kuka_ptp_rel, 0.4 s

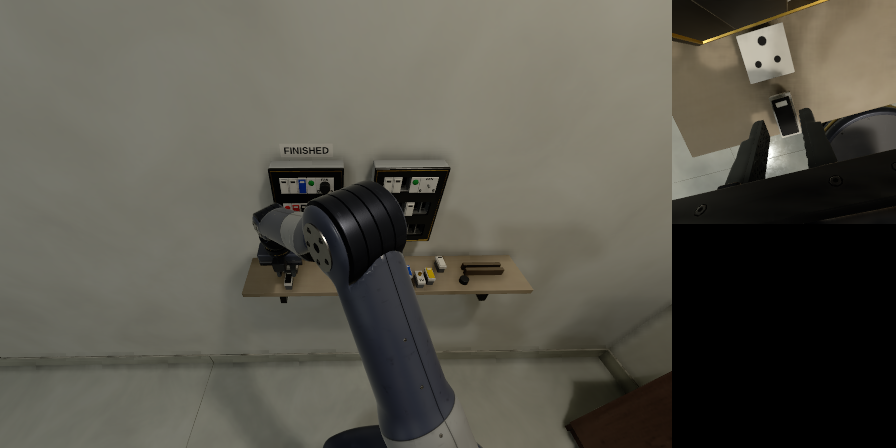R joints -34 44 73 -7 56 38, 526 288 863, 17 -1 -99, -1 -100 1, 31. Torso joints 423. Base. Camera 26 153 1459, 77 -1 -64, -2 -100 0

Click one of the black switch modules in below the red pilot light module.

PTP_REL {A1 0.12, A2 0.41, A3 0.30, A4 -0.05, A5 -0.71, A6 -0.01}
